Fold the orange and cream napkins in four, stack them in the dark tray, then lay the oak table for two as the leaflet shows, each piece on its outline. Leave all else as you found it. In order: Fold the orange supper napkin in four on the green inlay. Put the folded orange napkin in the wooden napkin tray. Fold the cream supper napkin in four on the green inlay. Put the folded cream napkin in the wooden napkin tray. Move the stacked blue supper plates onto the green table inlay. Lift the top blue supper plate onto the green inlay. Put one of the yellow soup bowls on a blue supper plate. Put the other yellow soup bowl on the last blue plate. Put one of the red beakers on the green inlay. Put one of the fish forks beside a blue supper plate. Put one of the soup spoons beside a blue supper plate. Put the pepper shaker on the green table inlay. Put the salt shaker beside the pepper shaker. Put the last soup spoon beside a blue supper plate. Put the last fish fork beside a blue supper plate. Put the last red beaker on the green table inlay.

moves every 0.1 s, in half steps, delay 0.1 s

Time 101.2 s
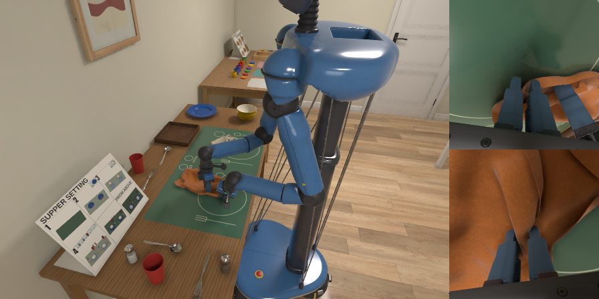C535 R474740504500600501535500406014e547676535 L493735488477585548408465518011e575671422

hold
R502508499500500500493
R502506499500500500493
hold
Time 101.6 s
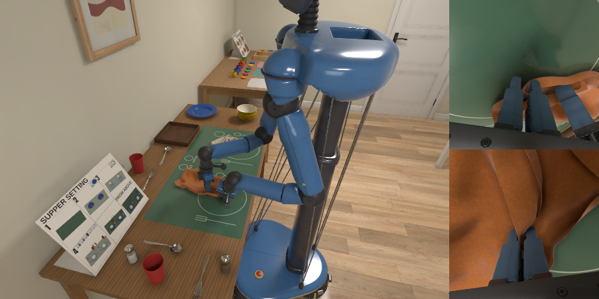C535 R474740504500600501535501406006e547676535 L493735488477585548408465518011e575671422

hold
hold
R502508501
hold
R502506501
hold
hold
R502508499
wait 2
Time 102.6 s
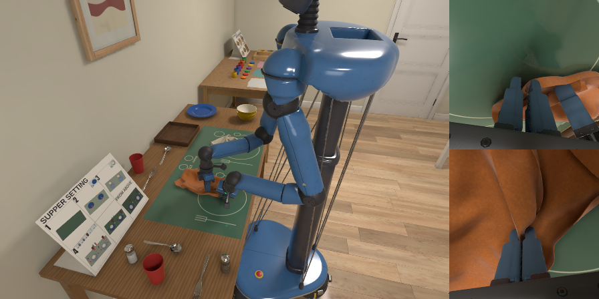C535 R474740504500600501535501406006e547676535 L493735488477585548408465518011e575671422

R502506501
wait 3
R502508501
hold
hold
R502506499
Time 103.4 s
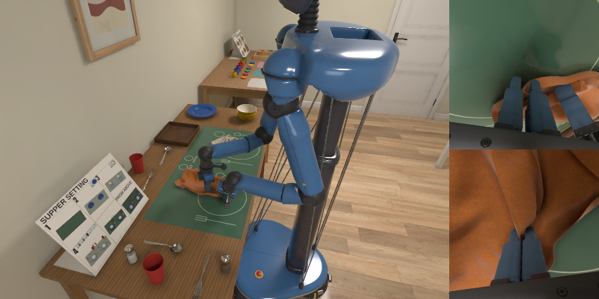C535 R474740504500600501535501406006e547676535 L493735488477585548408465518011e575671422

hold
hold
R502508501
hold
R502506501
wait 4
R502508501
hold
hold
R502506501
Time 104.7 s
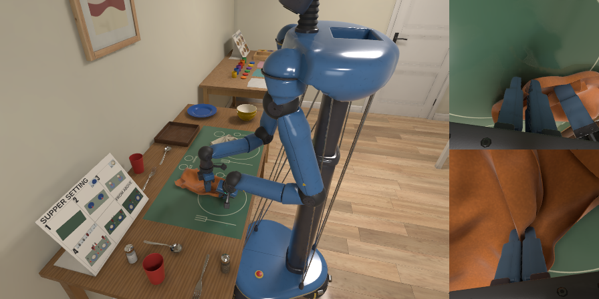C535 R474740504500600501535501406006e547676535 L493735488477585548408465518011e575671422

hold
hold
R502508501
hold
R502506501
hold
hold
R502508501
hold
hold
R502506501
R502506501499500498500
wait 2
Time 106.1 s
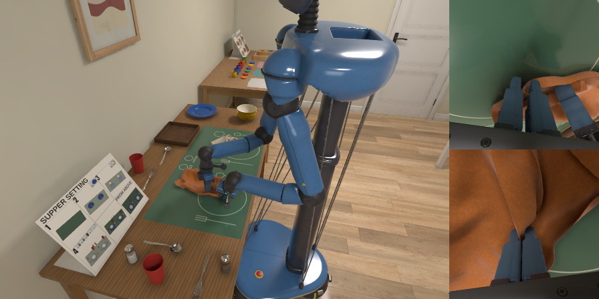C535 R474740504500600500535500406006e547676535 L493735488477585548408465518011e575671422

R502508501
hold
hold
R502506501
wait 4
R503498503500502500500 L500498500498500499500
R505486505500506500500 L500498500496500499500
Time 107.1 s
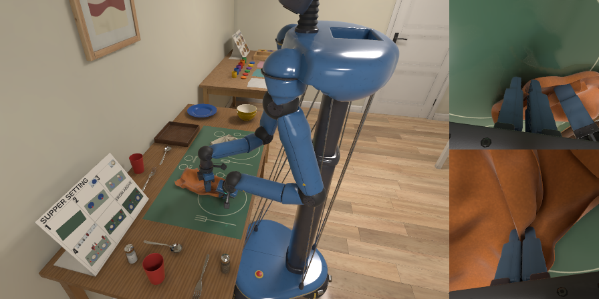C535 R474740504500600500535500406005e547676535 L493735488477585548408466518011e575671422

R505464509499514498495 L501498502492498500500
R506448513499518498500 L501496502487498499500
R508446514500520500500 L500496500485498500500
R509454516500522500500 L499496498484498500500
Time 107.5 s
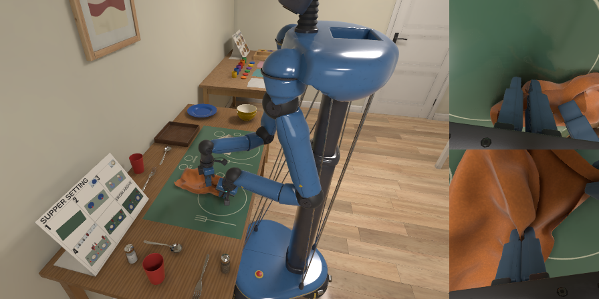C535 R476732506500600500525500403005e549677536 L493735488477588541407467519011e573671420

R509464516499526502500 L499492498488498501500
R509474518499530502500 L499492498490498501500
R508480521499532502500 L499492498490498501500
R508480521499534504500 L497492497492500500500
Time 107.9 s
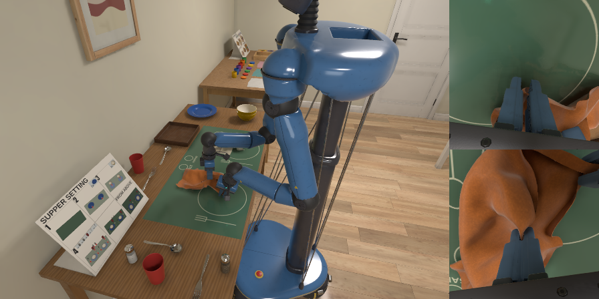C535 R478724510498600499504499400003e552678538 L493733488476592532407468521011e569672418

R510480520499534504500 L497492497491500498500
R508482523499534504500 L498492494491498498500
R509484525500534506500 L498492494492498500500
R509484526500534506500 L496492493492500500500
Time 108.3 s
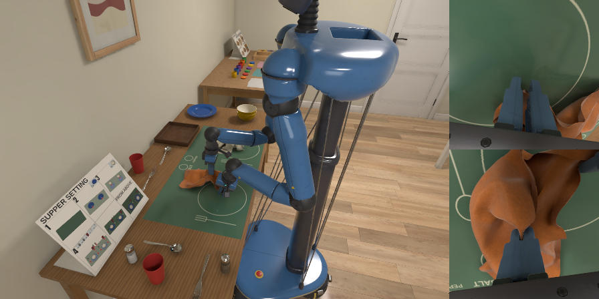C535 R480720515495600498477497403003e556678540 L492731487476593526407470522011e566673419

R509484526499534504500 L496492493491500498500
R510486528499534504500 L495492491489498499500
R510488528499534504500 L495490491490498501500
R510490530501534504500 L495490489490500501500
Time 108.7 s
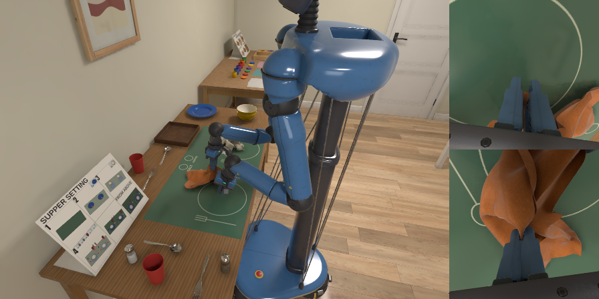C535 R482717520490600498453494412003e561679543 L491729486476595520407471523011e564674420

R510490528502534506500 L493488491492500500500
R512492528500534506500 L491488490492498500500
R512492530499534504500 L491488490492498500500
R513494532499534504500 L491486490492498500500
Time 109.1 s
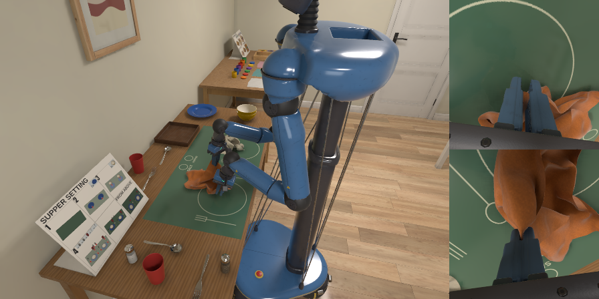C535 R484715527486599501432492428003e566680544 L489727483475596514407473524011e562675421

R513496532497534505500 L490486488492500500500
R512498530497530505500 L491488490494500500500
R510500522499522504500 L493492491496498499500
R506500513501514502500 L496494495496500499500
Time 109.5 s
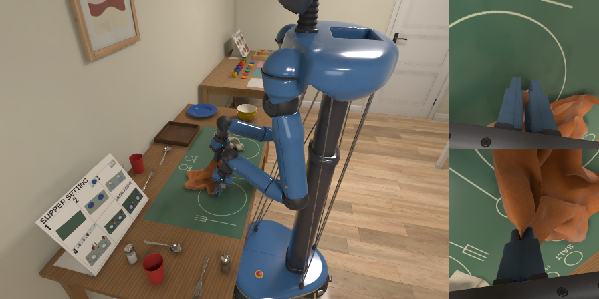C535 R487714534483599503417488446003e571680545 L487724481475597508407474525011e561675423

hold
R501498502500502500500
hold
R500500500 L500500500
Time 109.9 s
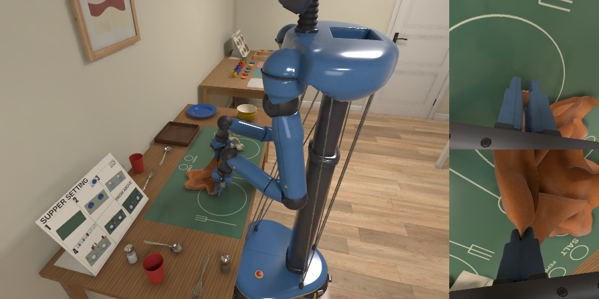C535 R488714535483598504414487450003e573680546 L487723480476597507407475526011e560676424

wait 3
R500494500501504502500 L495492497501500502500
R498488501499508504500 L493482496501500504500
R499478502498514509500 L486470495502498506500
R497468505497518513500 L479458493502498508500
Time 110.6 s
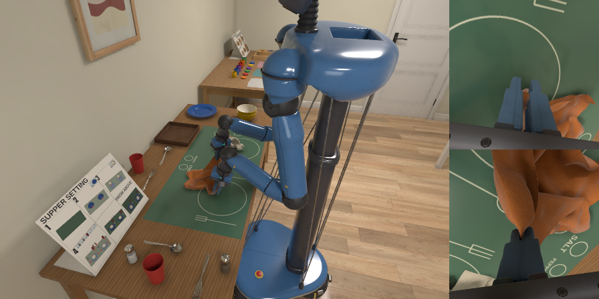C535 R487712535481598504413485454003e573680546 L486721480474596507407473525011e561676424

R495464505496520516500 L477450492503500510500
R493462506496522516500 L475450492503500512500
R491460507495522514500 L475450492503500510500
R491460507495522514500 L475450492501500510500
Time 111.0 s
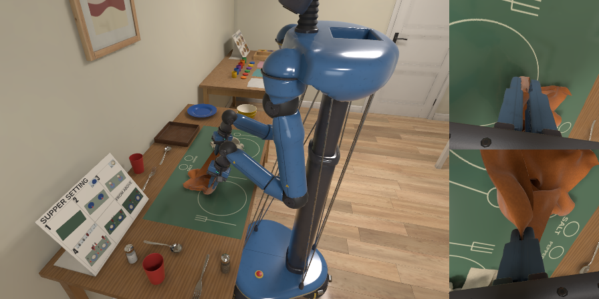C535 R486704536470595506409474469003e576679546 L480710478467594510409465524011e561676425

R490460507498524515500 L474450495501500510500
R490460507498522515500 L474450497503500510500
R490458507496522516500 L472450497503500512500
R489458505496522516500 L473450499503500512500
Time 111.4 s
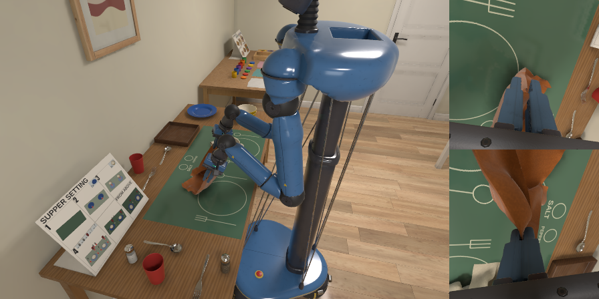C535 R484695538461592509408463486003e576679546 L475698477460591511412458524011e559677428

R487458506498520515500 L475450501503500510500
R487458506497516513500 L473450501503500510500
R487458506497512513500 L471450502503500510500
R485456506497508513500 L471450502503500512500
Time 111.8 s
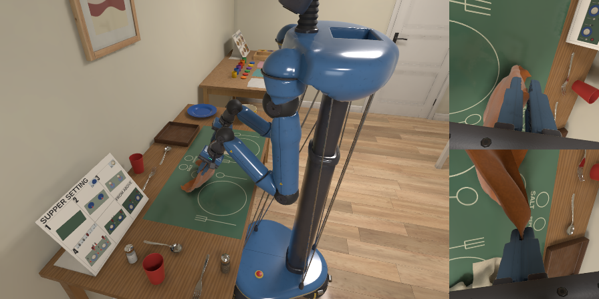C535 R481685539453587513412452500003e574680546 L469687477452587513416451523011e555678432

R483456507497508513500 L472450504501500512500
R481456507497508513500 L472456504503498510500
R479454508497508513500 L482474503502498506500
R479456508497508511500
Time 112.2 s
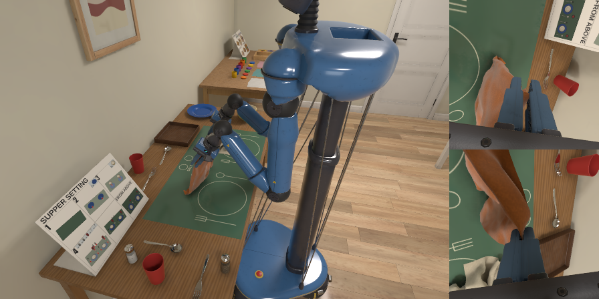C535 R477676540445582514417444506003e569680545 L462677478446583515420444521011e548679437

R489474505
hold
R500498500501500502500
hold
